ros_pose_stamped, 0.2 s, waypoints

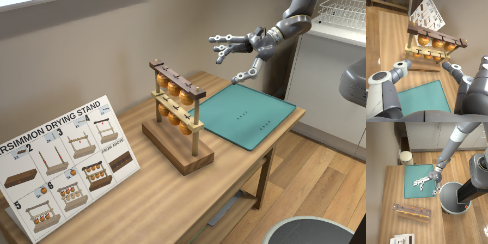R 505 222 1144, 36 77 -53, 92 -20 33, 77, tips 0 -51 176, 30 125 157, 0 49 178, -30 125 157. Camera -125 995 1622, 61 -54 -58, -66 -75 1
pose: {position: {x: 0.5053, y: 0.2218, z: 1.1442}, orientation: {x: -0.630, y: -0.608, z: -0.451, w: 0.172}}
gripper: {position: 0.0770}
thumb: {thumb_x: 0.0000, thumb_y: -0.0511, thumb_z: 0.1757}
index: {index_x: 0.0303, index_y: 0.1249, index_z: 0.1566}
middle: {middle_x: 0.0000, middle_y: 0.0493, middle_z: 0.1781}
ring: {ring_x: -0.0303, ring_y: 0.1246, ring_z: 0.1571}

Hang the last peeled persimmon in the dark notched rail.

finished: true
